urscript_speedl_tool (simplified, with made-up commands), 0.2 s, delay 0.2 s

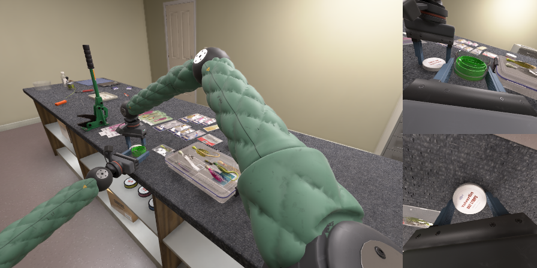R -331 516 868, 0 100 -1, -97 0 24, 72. L -270 460 736, 44 1 90, 90 0 -44, 68. Camera 1431, 0 45 89, 100 -1 0

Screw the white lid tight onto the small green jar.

right: speedl(in_tool([0.001, -0.003, -0.048, 0.00, 0.00, 0.00]), a=5)
right: rq_move(111)
left: speedl(in_tool([0.000, 0.000, 0.000, 0.00, 0.00, 0.00]), a=5)
left: rq_move(121)
